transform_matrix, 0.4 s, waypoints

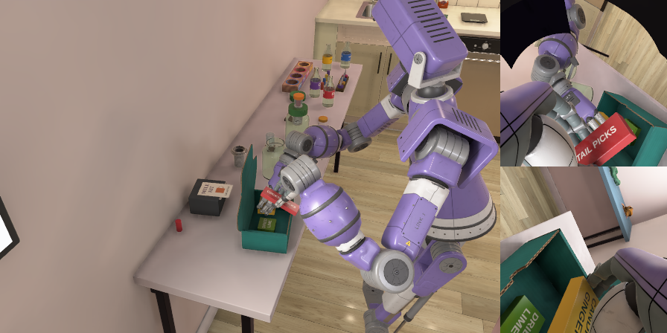R 468 30 116, 50 3 -87, 0 100 3, 80, tips 15 1 124, 21 95 126, 4 96 126, -12 91 122. L 405 216 286, 48 -13 -87, 26 96 0, 27, tips 15 -27 124, 21 -69 125, 4 -69 125, -13 -69 122. Base. Camera 309 1124 1023, 16 -81 -57, -98 -18 -2
right matrix: -0.867 -0.004 0.499 0.468 0.014 0.999 0.031 0.030 -0.499 0.034 -0.866 0.116; gripper: 0.080; thumb: 0.015 0.001 0.124; index: 0.021 0.095 0.126; middle: 0.004 0.096 0.126; ring: -0.012 0.091 0.122
left matrix: -0.835 0.263 0.483 0.405 0.227 0.965 -0.132 0.216 -0.501 0.000 -0.866 0.286; gripper: 0.027; thumb: 0.015 -0.027 0.124; index: 0.021 -0.069 0.125; middle: 0.004 -0.069 0.125; ring: -0.013 -0.069 0.122
base: 0.000 0.000 0.000

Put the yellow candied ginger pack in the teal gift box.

right matrix: -0.867 -0.004 0.498 0.468 0.013 0.999 0.031 0.030 -0.498 0.033 -0.867 0.061; gripper: 0.065; thumb: 0.016 0.012 0.125; index: 0.021 0.089 0.127; middle: 0.004 0.091 0.126
left matrix: -0.836 0.258 0.483 0.404 0.224 0.966 -0.129 0.216 -0.500 0.000 -0.866 0.286; gripper: 0.012; thumb: 0.015 -0.037 0.122; index: 0.020 -0.062 0.124; middle: 0.004 -0.065 0.125; ring: -0.012 -0.067 0.122
